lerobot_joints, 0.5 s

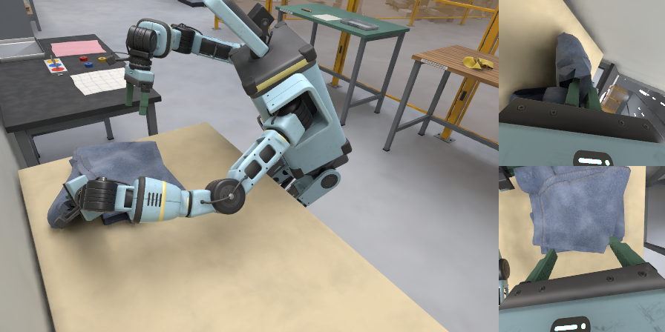R joints 136 1 -82 71 95 -86 44, 554 94 254, 21 23 -95, 47 -87 -11, 99. L joints 85 37 -21 59 -95 70 -143, 725 350 99, 56 -63 -54, 36 -40 84, 10. Torso joints 353. Base. Camera 411 1120 750, -19 -79 -59, -98 19 6
{"right_j1.pos": 136.4, "right_j2.pos": 1.2, "right_j3.pos": -81.9, "right_j4.pos": 71.1, "right_j5.pos": 95.1, "right_j6.pos": -86.0, "right_j7.pos": 44.4, "right_grip.pos": 90, "left_j1.pos": 84.5, "left_j2.pos": 36.6, "left_j3.pos": -21.2, "left_j4.pos": 58.6, "left_j5.pos": -94.5, "left_j6.pos": 70.3, "left_j7.pos": -143.4, "left_grip.pos": 9, "t1.pos": 353.4, "forward.pos": 0.0, "left.pos": 0.0, "turn_left.pos": 0.0}

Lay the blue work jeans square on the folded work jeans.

{"right_j1.pos": 130.4, "right_j2.pos": 11.5, "right_j3.pos": -79.5, "right_j4.pos": 79.5, "right_j5.pos": 96.6, "right_j6.pos": -81.7, "right_j7.pos": 57.2, "right_grip.pos": 78, "left_j1.pos": 83.6, "left_j2.pos": 37.1, "left_j3.pos": -20.9, "left_j4.pos": 59.1, "left_j5.pos": -94.3, "left_j6.pos": 69.9, "left_j7.pos": -143.8, "left_grip.pos": 0, "t1.pos": 353.3, "forward.pos": -0.2, "left.pos": 0.1, "turn_left.pos": 0.0}
